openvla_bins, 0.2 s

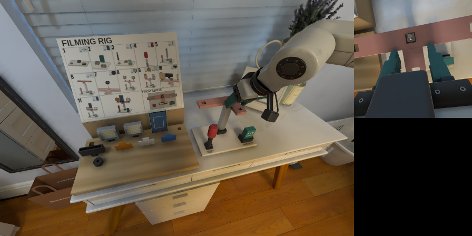R 205 -55 472, -12 26 96, 97 -16 17, 50. Base. Head 4 44. Camera 1254, 0 -72 -70

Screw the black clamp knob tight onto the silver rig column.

128 126 124 128 128 128 136 128 128 128 128 128
